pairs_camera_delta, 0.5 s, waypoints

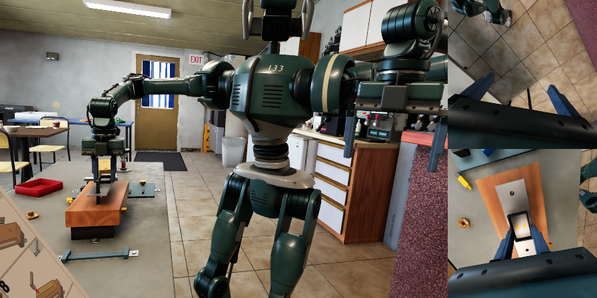R -357 87 805, -6 98 17, 97 2 24, 35. L 271 13 447, -6 98 17, 79 16 -60, 110. Base. Camera 373, 7 -98 -17

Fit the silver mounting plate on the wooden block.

R: position x=-1 y=+19 z=+3 rotation rx=-0.1 ry=-0.1 rz=+0.1 grip=-35 | L: position x=+0 y=+0 z=+0 | base forward=+0 left=+0 turn_left=+0.0
